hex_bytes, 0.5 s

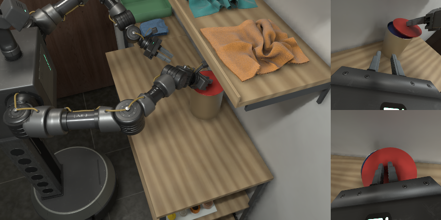R 185 969 949, 63 60 49, 61 0 -79, 13. L 8 975 1110, 84 47 -28, -32 0 -95, 29. Camera 1207, -1 78 62, 100 1 0

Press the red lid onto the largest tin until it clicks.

7E380480F800800800FFF7F27F77F9800800800BC9
